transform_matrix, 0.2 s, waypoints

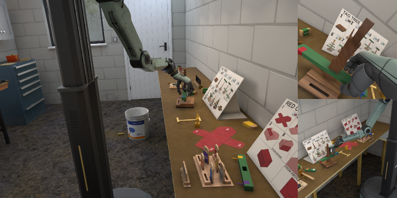R 447 514 115, 1 6 -100, 99 -12 0, 46, tips 20 24 148, 31 89 150, 8 88 149, -13 49 79. Base. Camera 344 -1049 601, -10 94 -32, 99 9 -6
matrix: 0.123 0.992 0.009 0.447 0.990 -0.123 0.065 0.514 0.065 0.001 -0.998 0.115; gripper: 0.046; thumb: 0.020 0.024 0.148; index: 0.031 0.089 0.150; middle: 0.008 0.088 0.149; ring: -0.013 0.049 0.079
base: 0.000 0.000 0.000

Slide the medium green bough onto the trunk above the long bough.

matrix: 0.123 0.992 0.008 0.464 0.990 -0.123 0.064 0.431 0.064 0.001 -0.998 0.162; gripper: 0.045; ring: -0.014 0.049 0.079
base: 0.000 0.000 -0.001
